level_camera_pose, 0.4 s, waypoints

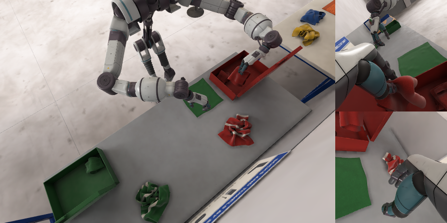R 138 974 490, 0 100 0, 99 0 -16, 56, tips 21 20 154, 30 96 154, 6 96 154. L 463 943 744, -18 97 -15, 77 23 60, 3, tips 19 -41 153, 32 -63 155, 6 -65 154. Base. Camera 1988, -6 90 42, 100 7 0
R535743372500600500599500484056t500500500i500500500m500500500 L616736436482597485577523560003t500500500i500500500m500500500 B500500500

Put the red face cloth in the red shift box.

R534744372i500500501m500500501 L611763431462589473572546551000t506465487i496523489m501511495
